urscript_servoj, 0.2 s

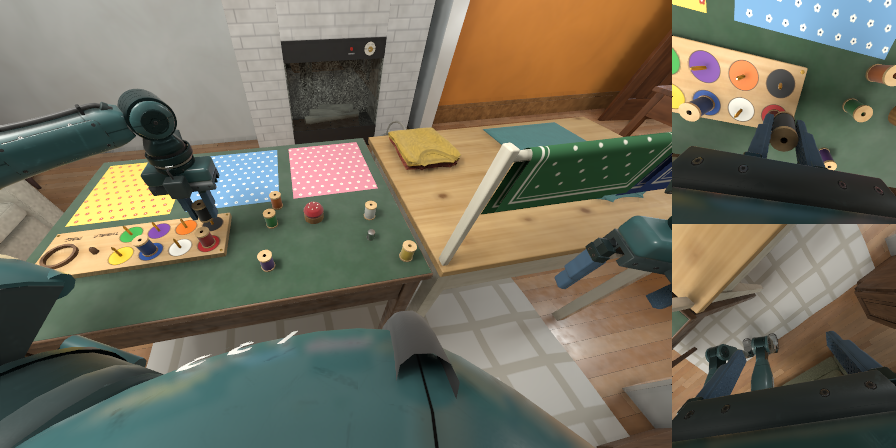R joints -28 119 22 121 108 -70 40, 369 -326 917, 0 0 -100, 0 -100 0, 110. L joints 78 80 -79 112 88 -90 56, 386 391 872, -1 0 -100, 42 -91 0, 29. Torso joints 316. Base. Head 15 48. Camera 105 20 1242, 65 17 -74, 26 -97 0
servoj([-0.4870, 2.0818, 0.3867, 2.1123, 1.8929, -1.2181, 0.7033]) # right
rq_move(0) # right
servoj([1.3612, 1.3998, -1.3765, 1.9500, 1.5414, -1.5766, 0.9793]) # left
rq_move(188) # left
set_torso([0.316])
set_base([0.000, 0.000, 0.0000])
set_head([0.2611, 0.8385])

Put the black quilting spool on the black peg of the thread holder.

servoj([1.3472, 1.3713, -1.3761, 1.8352, 1.5232, -1.5617, 0.8926]) # left
rq_move(195) # left
